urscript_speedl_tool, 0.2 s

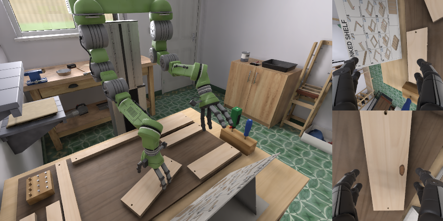R -62 635 496, 0 100 0, 81 1 -59, 126, tips 18 -71 147, 18 71 147, -18 71 147, -18 -71 147. L 213 443 601, 27 77 -58, -32 64 70, 126, tips 18 74 147, 18 -74 147, -18 -74 147, -18 74 147. Base. Camera 700, -1 52 86, 100 1 0

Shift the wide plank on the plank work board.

speedl(in_tool([-0.002, 0.000, 0.006, 0.00, 0.00, 0.00]), a=5) # right
rq_move(1) # right
set_thumb([0.000, 0.000, 0.000]) # right
set_index([0.000, 0.000, 0.000]) # right
set_middle([0.000, 0.000, 0.000]) # right
set_ring([0.000, 0.000, 0.000]) # right
speedl(in_tool([0.000, 0.000, 0.000, 0.00, 0.00, 0.00]), a=5) # left
rq_move(0) # left
set_thumb([0.000, 0.000, 0.000]) # left
set_index([0.000, 0.000, 0.000]) # left
set_middle([0.000, 0.000, 0.000]) # left
set_ring([0.000, 0.000, 0.000]) # left
set_base([0.000, 0.000, 0.00])
